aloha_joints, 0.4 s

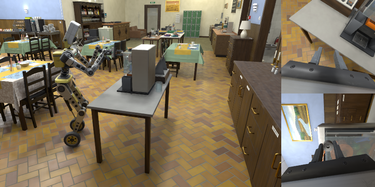R joints 48 -11 -14 92 -47 -64 107, 654 -172 452, 92 -40 0, -9 -20 -98, 31. L joints 32 21 3 125 24 -115 10, 481 289 286, 64 0 -77, -1 -100 0, 39. Torso joints 407. Base. Camera 601 -2385 856, 11 92 -38, 99 -12 0
[0.551, 0.360, 0.061, 2.179, 0.411, -2.013, 0.169, 0.36, 0.841, -0.189, -0.252, 1.609, -0.816, -1.113, 1.873, 0.28, 0.407, 0.000, 0.000, 0.000]

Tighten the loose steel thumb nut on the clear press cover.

[0.551, 0.360, 0.061, 2.178, 0.411, -2.013, 0.169, 0.36, 0.836, -0.189, -0.252, 1.610, -0.820, -1.108, 1.885, 0.38, 0.407, 0.000, 0.000, 0.000]
